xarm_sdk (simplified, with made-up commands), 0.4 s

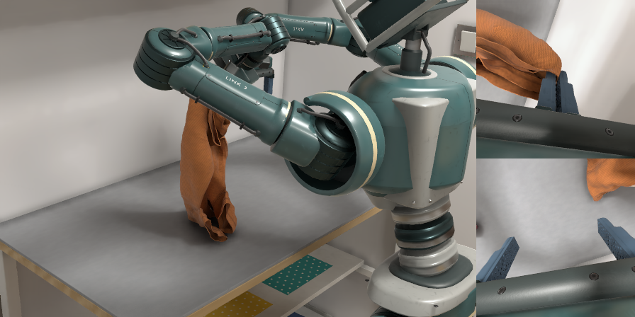R 505 -87 1059, 2 -3 -100, 20 98 -2, 110. L 447 130 1157, 74 17 -64, 63 15 76, 3. Base. Camera -543 1115 1545, 62 -69 -37, -74 -68 4
right.set_servo_cartesian([505.1, -87.4, 1059.3, -178.7, 1.5, 168.4])
right.set_gripper_position(850)
left.set_servo_cartesian([447.1, 129.9, 1156.7, 130.1, 0.1, 103.2])
left.set_gripper_position(26)
base.move(0.0, 0.0, 0.0)

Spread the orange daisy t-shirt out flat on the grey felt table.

right.set_servo_cartesian([505.0, -88.3, 1059.4, -178.9, 1.6, 168.4])
left.set_servo_cartesian([447.1, 129.1, 1156.8, 130.1, 0.1, 103.3])
left.set_gripper_position(0)
base.move(0.1, -0.1, 0.5)
